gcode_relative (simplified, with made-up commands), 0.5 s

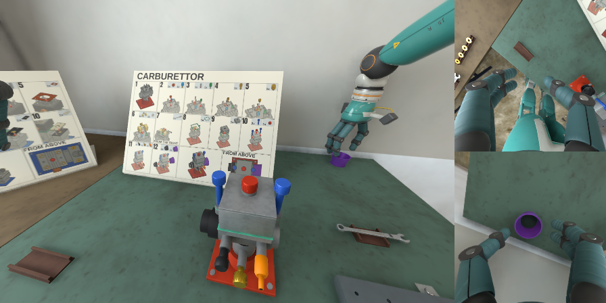R 565 -444 61, 1 0 -100, -17 98 0, 66, tips 0 -42 146, 12 41 147, -12 41 147. L 368 238 220, 1 -1 -100, 35 -94 1, 44, tips 0 31 146, 12 -30 147, -12 -30 147. Base. Head -9 29. Camera 198 -13 282, 87 -13 -48, -15 -99 0

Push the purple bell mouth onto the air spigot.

T1 G91 G1 X1.9 Y-3.7 Z-26.0 A0.0 B0.0 C0.0 S66.6
T2 G91 G1 X0.0 Y0.0 Z0.0 A0.0 B0.0 C0.0 S43.4
